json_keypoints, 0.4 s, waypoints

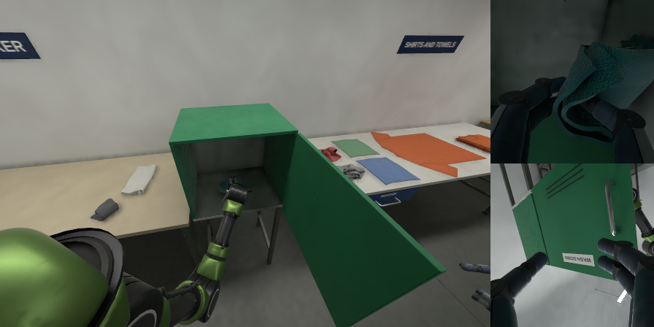R 479 -454 1081, 15 96 -24, -98 18 11, 59, tips 0 -39 146, 12 38 147, -12 37 147. L 712 350 956, 83 53 -17, -14 -9 -99, 5, tips 0 9 143, 12 -13 146, -12 -12 145. Base. Head 22 36. Camera 115 31 1569, 75 30 -59, 37 -93 0
{"right": {"points": [461.4, -569.1, 1108.9, 518.1, -460.9, 1076.3, 440.8, -446.8, 1084.7], "thumb": [0.0, -38.6, 145.5], "index": [11.5, 37.5, 146.9], "middle": [-11.5, 37.5, 146.7]}, "left": {"points": [612.4, 286.2, 976.5, 710.1, 349.0, 943.8, 713.7, 351.2, 968.2], "thumb": [0.0, 9.4, 142.9], "index": [11.5, -12.9, 146.1], "middle": [-11.5, -12.0, 145.3]}, "base": [0.0, 0.0, 0.000], "head": [0.383, 0.630]}

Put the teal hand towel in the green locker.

{"right": {"points": [461.7, -569.0, 1108.8, 518.6, -460.9, 1076.2, 440.8, -446.7, 1084.7], "thumb": [0.0, -38.9, 145.5], "index": [11.5, 37.9, 146.9], "middle": [-11.5, 37.8, 146.7]}, "left": {"points": [537.2, 237.2, 877.8, 634.0, 299.7, 842.9, 637.5, 301.9, 862.5], "thumb": [0.0, 0.7, 139.5], "index": [11.5, -2.8, 142.0], "middle": [-11.5, -3.0, 142.0]}, "base": [-0.3, 0.1, 0.000]}
